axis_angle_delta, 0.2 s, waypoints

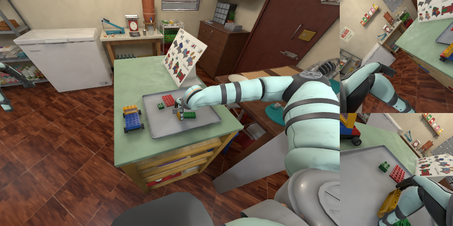R 512 -200 40, 0 0 -100, 100 -1 0, 77, tips 13 -5 104, 17 84 105, 3 84 105. L 475 279 278, 0 0 -100, -100 0 0, 81, tips 13 10 103, 18 -89 104, 3 -89 105. Base. Head -17 41. Camera 143 -24 481, 63 -22 -74, -28 -96 4

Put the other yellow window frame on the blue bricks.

right position: 0.0 0.0 -0.1; gripper: 7.1; thumb: 0.0 0.4 0.0; index: 0.0 -0.4 0.0; middle: 0.0 -0.4 0.0
left position: 0.0 0.0 0.0; rotation: -1.00 -0.02 0.00 0.1
base: 0.0 0.0 0.0
